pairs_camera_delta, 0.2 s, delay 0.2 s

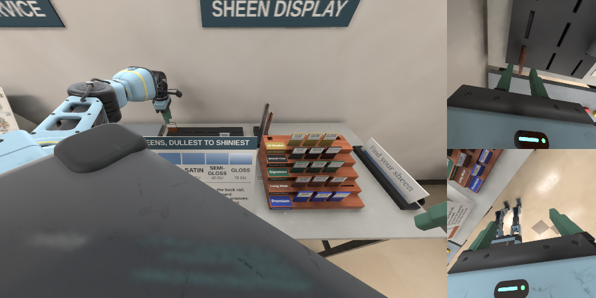R 362 135 207, 0 68 74, 84 40 -37, 110. L -296 -161 799, 0 68 73, 0 73 -68, 34. Base. Head 33 47. Camera 589, 0 -68 -73

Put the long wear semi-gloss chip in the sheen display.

R: position x=+0 y=+0 z=+0 | L: position x=+5 y=+22 z=+23 rotation rx=+0.0 ry=-0.3 rz=+0.3 | base forward=+0 left=+0 turn_left=+0.0
